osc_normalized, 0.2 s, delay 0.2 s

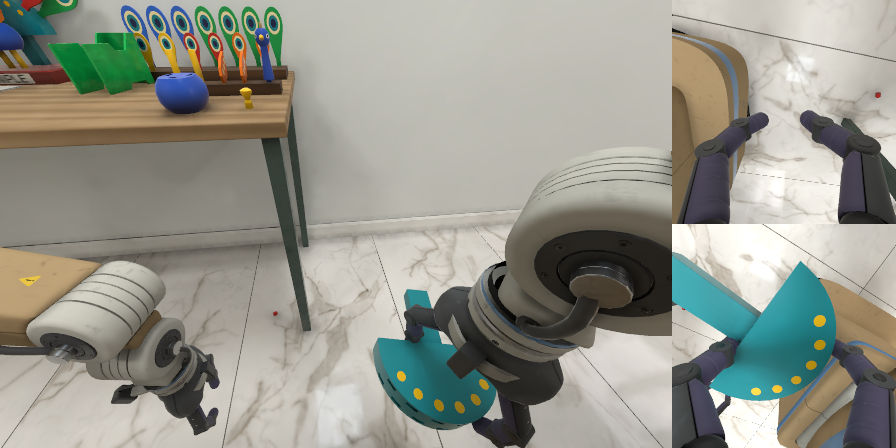R 295 -146 557, 1 0 -100, -91 -42 -1, 80, tips 0 -49 146, 0 48 146. L 362 204 347, -1 0 -100, 98 21 -1, 30, tips 0 24 146, 0 -23 147. Base. Head -7 41. Camera 233 -10 866, 75 -9 -66, -12 -99 0

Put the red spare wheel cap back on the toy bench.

[0.000, 0.000, 0.000, 0.000, 0.000, 0.000, -0.04, 0.000, 0.000, 0.000, 0.000, 0.000, 0.000, 0.091, 0.088, -0.264, 0.012, -0.011, 0.330, 0.51, 0.000, 0.000, 0.000, 0.000, 0.000, 0.000, 0.000, 0.000, 0.000, 0.000, 0.000]
